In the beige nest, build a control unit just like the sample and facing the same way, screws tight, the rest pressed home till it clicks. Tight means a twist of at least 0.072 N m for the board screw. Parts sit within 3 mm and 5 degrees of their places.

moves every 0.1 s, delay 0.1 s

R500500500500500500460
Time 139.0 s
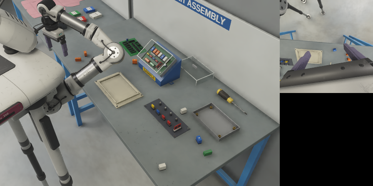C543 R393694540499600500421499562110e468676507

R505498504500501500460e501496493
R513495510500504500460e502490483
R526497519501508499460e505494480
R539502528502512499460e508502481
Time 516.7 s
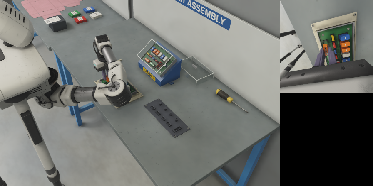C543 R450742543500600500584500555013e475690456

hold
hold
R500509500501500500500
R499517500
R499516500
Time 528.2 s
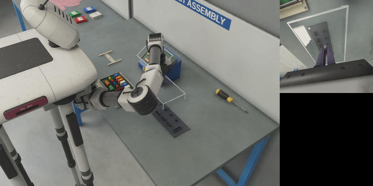C543 R520724507514597478585499553007e499675430

R439498525500499501500e510488525
R443499534e521492541
R447500541e530498556
R449500545e533504569
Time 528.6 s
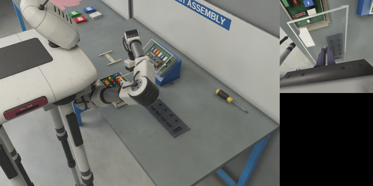C543 R494723516514597478584500554007e502669439

R450500547501499501500e525501575
R453502544e518503575
R458506539e514510571
R470511528e510516555
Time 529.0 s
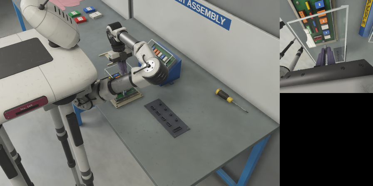C543 R473724534514597478584500555007e512670470

R485513515e506513529
R495509505
R499504501
hold
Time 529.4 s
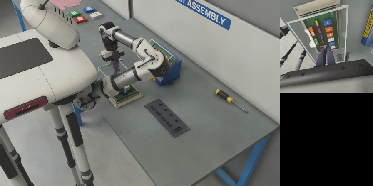C543 R465728541514597478584500555007e515674484

hold
hold
hold
R499504500499499499500
R498509499
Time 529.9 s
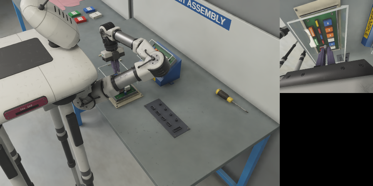C543 R465729541514597479584500555007e515675484

R498514499499500499500
R499517499
R500516500
R500511500
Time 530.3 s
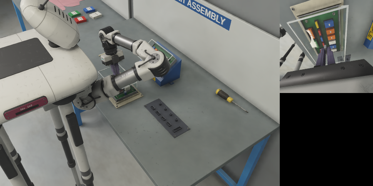C543 R464736541515596477583500555007e515676486

R500506500
R500503500
R500504500
R500505500
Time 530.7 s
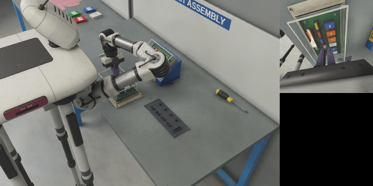C543 R464738541515596478583500555007e516677487

R500504500
R500504500
R500506500
R500508500
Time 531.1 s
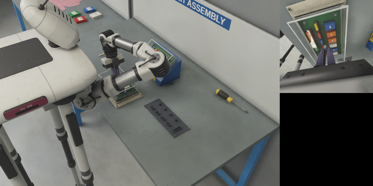C543 R464740541515596477583500555007e516677488

hold
hold
R500503499
R500501499500500500514
R500500499500500500508
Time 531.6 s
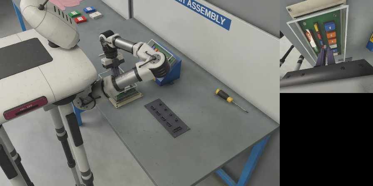C543 R464740541515596478583500555007e516678487

hold
hold
hold
hold
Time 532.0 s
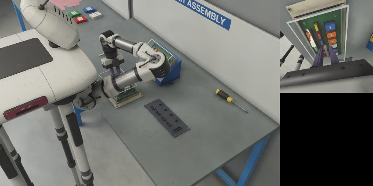C543 R464740541515596478583500555015e516678487

R500498501
R500490501
R499479500
R494469496
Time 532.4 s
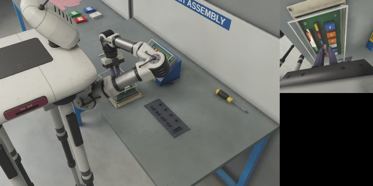C543 R464738541515596478583500555015e516677487

R489463492
R487463491
R488468492499500500540
R492479495499500500540
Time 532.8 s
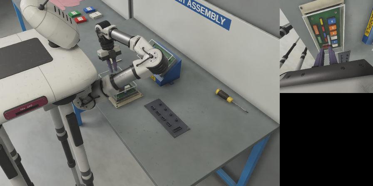C543 R460724538515596478583499555015e513671485

R496490498499500500540
R499497499500500500540
R500499499500500500528
R500500500
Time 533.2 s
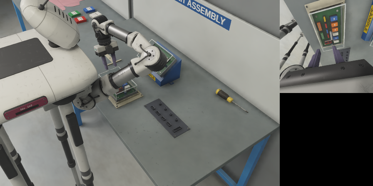C543 R458718537515596478583500555046e511668484

hold
hold
hold
hold
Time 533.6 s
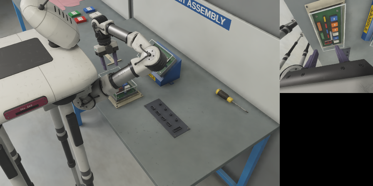C543 R458718537515596478583500555055e511668485

hold
hold
hold
hold
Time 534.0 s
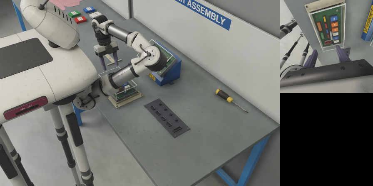C543 R458718537515596478583500555060e511668485

hold
hold
hold
hold
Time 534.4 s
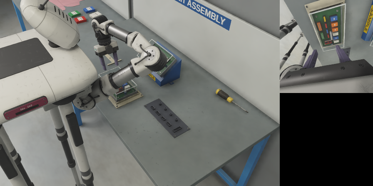C543 R458718537515596478583500555060e511668485

done
